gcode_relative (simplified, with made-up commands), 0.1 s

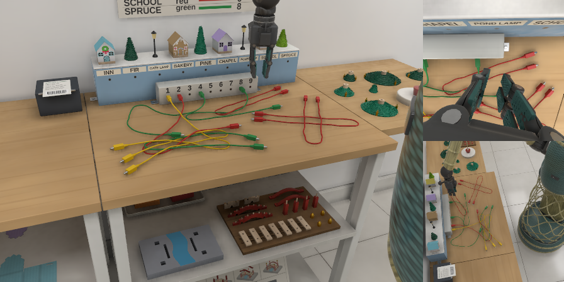R 621 -621 900, 0 1 -100, -86 -51 0, 26. Camera 226 452 1299, 40 -76 -51, -88 -48 2

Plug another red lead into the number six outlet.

G91 G1 X-4.6 Y-12.1 Z0.5 A-0.2 B0.0 C-4.1 S26.0
